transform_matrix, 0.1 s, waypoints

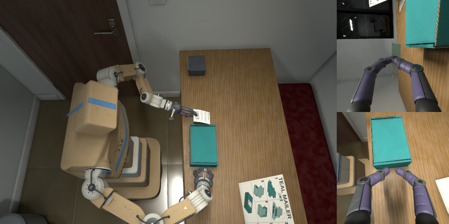R 528 -163 154, 14 63 -76, 98 -19 2, 13, tips 0 -15 146, 0 14 147. L 491 155 161, 94 -30 -18, -19 0 -98, 0, tips 0 4 145, 0 -6 146. Base. Camera 374 -397 1501, -2 39 -92, 100 0 -3
right matrix: 0.131 0.982 0.136 0.528 0.751 -0.188 0.633 -0.163 0.647 0.020 -0.762 0.154; gripper: 0.013; thumb: 0.000 -0.015 0.146; index: 0.000 0.014 0.147
left matrix: -0.293 -0.186 0.938 0.491 -0.955 0.003 -0.298 0.155 0.053 -0.983 -0.178 0.161; gripper: 0.000; thumb: 0.000 0.004 0.145; index: 0.000 -0.006 0.146
base: 0.000 0.000 0.000

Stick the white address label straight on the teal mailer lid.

right matrix: 0.131 0.982 0.136 0.528 0.751 -0.188 0.633 -0.163 0.647 0.020 -0.762 0.155; index: 0.000 0.015 0.147
left matrix: -0.290 -0.225 0.930 0.498 -0.955 0.004 -0.297 0.102 0.063 -0.974 -0.216 0.164; thumb: 0.000 -0.020 0.128; index: 0.000 0.031 0.119
